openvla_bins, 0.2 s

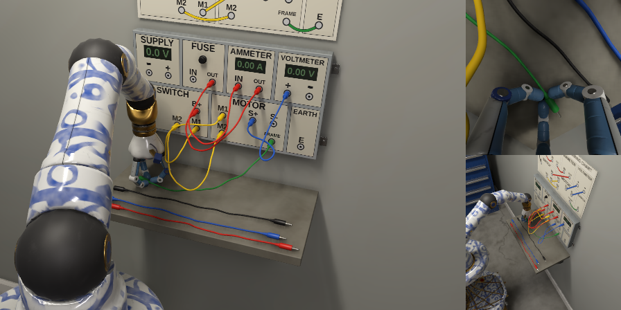R -223 76 1189, 1 89 45, -100 -1 3, 11, tips 0 -8 133, 14 8 132, -14 8 132. Base. Camera 1456, 5 -88 -47

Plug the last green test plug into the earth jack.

128 128 128 128 128 128 16 128 130 128 128 128 128 128 128 128 128 128 128
